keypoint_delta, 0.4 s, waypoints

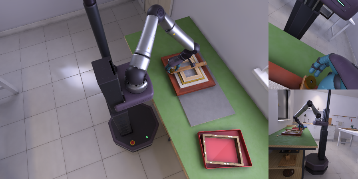R 244 1074 687, 0 100 0, -99 0 -16, 41, tips 14 19 125, 24 74 125, 6 74 125, -10 41 63, -22 40 57. Base. Camera 1989, -4 90 44, 100 4 0

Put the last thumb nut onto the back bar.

R500488501496500499505500499t501500500i500501500m501500500r500500503l500500502 B500500500
